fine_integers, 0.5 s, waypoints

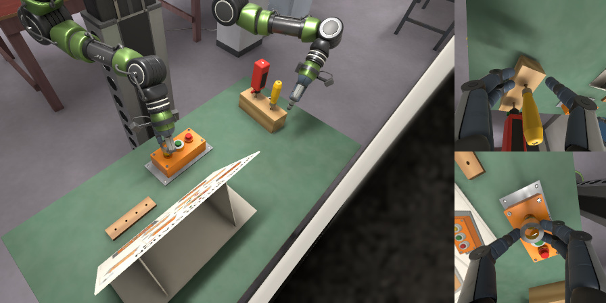R 321 -196 961, -6 1 -100, -95 30 6, 28, tips 0 -22 144, 12 23 146, -12 23 146. L 494 231 988, -9 -20 -98, 28 -95 16, 49, tips 0 34 146, 12 -33 147, -12 -33 147. Base. Camera 777 -469 1604, -38 48 -79, 73 68 6
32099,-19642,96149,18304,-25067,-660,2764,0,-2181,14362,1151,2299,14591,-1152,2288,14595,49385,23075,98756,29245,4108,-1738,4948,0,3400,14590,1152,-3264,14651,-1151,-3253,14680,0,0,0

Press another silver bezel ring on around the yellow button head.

32019,-19702,95823,18241,-25207,-669,1274,0,874,12929,1151,-751,13218,-1151,-655,13306,37978,30330,91531,28339,13286,-283,4949,0,3393,14595,1152,-3235,14653,-1151,-3287,14686,-14,-2,0
